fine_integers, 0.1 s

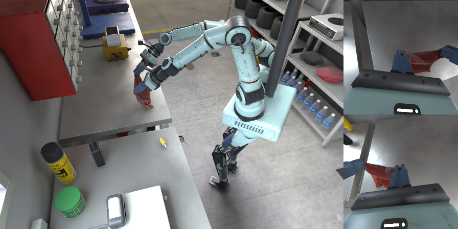R 533 310 144, 39 64 -66, 85 -53 -2, 3. L 447 417 138, 69 28 -67, 40 -92 3, 3. Camera -149 1052 844, 37 -59 -72, -85 -53 0
53288,31044,14411,-22271,-12195,-9934,338,44693,41661,13766,-26900,-5794,-12042,283

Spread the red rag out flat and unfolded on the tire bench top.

54084,31201,15823,-22362,-11712,-10432,360,45694,42590,15548,-26900,-5035,-12677,0
